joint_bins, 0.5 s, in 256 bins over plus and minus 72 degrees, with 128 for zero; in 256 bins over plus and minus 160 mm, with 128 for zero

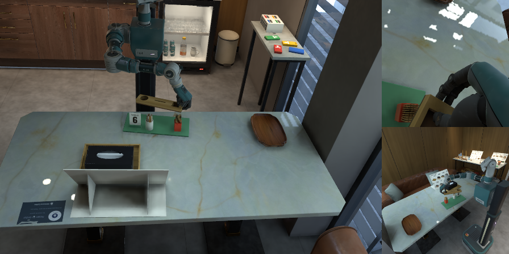R joints 89 -3 -85 74 84 -68 8, 507 244 956, -6 -17 -98, 36 92 -18, 13, tips 15 31 124, 24 58 125, 7 59 124, -10 43 56, -22 41 51. Torso joints 646. Base. Camera 2021 164 2065, -77 7 -64, 2 100 9

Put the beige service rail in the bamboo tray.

128 128 128 128 128 128 128 0 129 127 129 128 128 128 128 128 129 128 128 128 128 128 128 128 157 228 106
